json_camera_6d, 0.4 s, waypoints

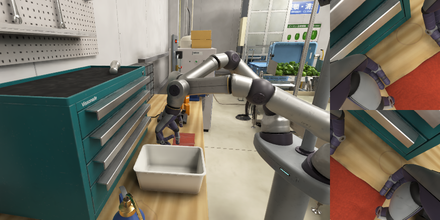R 64 88 998, 49 84 22, -86 43 28, 26, tips 16 30 136, 24 72 138, 6 73 138, -11 31 88. L 34 146 834, 40 89 24, 90 -33 -27, 25, tips 17 -31 137, 24 -73 138, 6 -72 138, -11 -31 88. Camera 464, -1 -94 -33
{"right": {"position": [0.064, 0.088, 0.998], "rotation": [-0.143, 0.330, -0.933, -0.858, 0.428, 0.283], "gripper": 0.026, "thumb": [0.016, 0.030, 0.136], "index": [0.024, 0.072, 0.138], "middle": [0.006, 0.073, 0.138], "ring": [-0.011, 0.031, 0.088]}, "left": {"position": [0.034, 0.146, 0.834], "rotation": [0.165, -0.324, 0.932, 0.903, -0.331, -0.275], "gripper": 0.025, "thumb": [0.017, -0.031, 0.137], "index": [0.024, -0.073, 0.138], "middle": [0.006, -0.072, 0.138], "ring": [-0.011, -0.031, 0.088]}}

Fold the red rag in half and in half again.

{"right": {"position": [0.058, 0.066, 0.983], "rotation": [0.086, 0.290, -0.953, -0.917, 0.397, 0.038], "gripper": 0.057, "thumb": [0.016, 0.014, 0.136], "index": [0.025, 0.089, 0.138], "middle": [0.005, 0.089, 0.138], "ring": [-0.011, 0.031, 0.088]}, "left": {"position": [0.073, 0.103, 0.797], "rotation": [0.281, -0.326, 0.903, 0.916, -0.191, -0.354], "gripper": 0.025, "thumb": [0.017, -0.031, 0.137], "index": [0.024, -0.072, 0.138], "middle": [0.005, -0.072, 0.138], "ring": [-0.011, -0.031, 0.088]}}
